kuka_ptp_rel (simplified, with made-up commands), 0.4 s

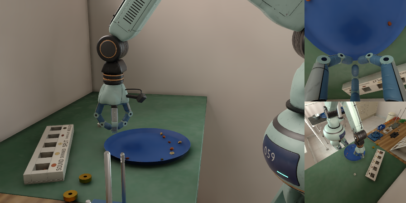R joints 24 40 97 2 34 -53, 472 -229 51, 2 -5 -100, 88 48 0, 15, tips 0 -15 132, 14 8 133, -14 8 133. Torso joints 281. Base. Camera 523 631 363, -19 -95 -25, -98 20 0

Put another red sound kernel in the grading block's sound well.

PTP_REL {A1 4.79, A2 -5.60, A3 14.74, A4 -0.68, A5 -7.32, A6 10.04}
GRIP(15.6)
